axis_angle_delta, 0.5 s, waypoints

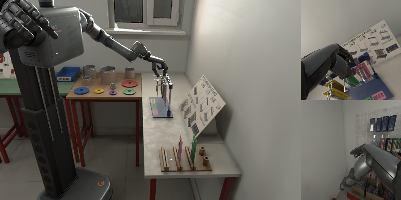R 392 -375 671, 75 11 -65, 45 -80 39, 96, tips 17 -13 122, 29 106 123, 6 107 125, -18 107 121. L 485 416 288, 29 -5 -95, -89 -39 -25, 21, tips 17 -28 123, 25 -66 125, 6 -66 124, -13 -40 66. Base. Camera 828 -818 772, -28 84 -47, 94 33 3

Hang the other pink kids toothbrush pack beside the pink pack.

right position: 0.0 0.0 0.0
left position: 8.9 -17.0 -0.4; rotation: 0.23 -0.76 -0.61 2.1; thumb: 0.0 0.0 0.0; index: 0.0 0.0 0.0; middle: 0.0 0.0 0.0; ring: 0.0 0.0 0.0
base: 0.0 0.0 0.0
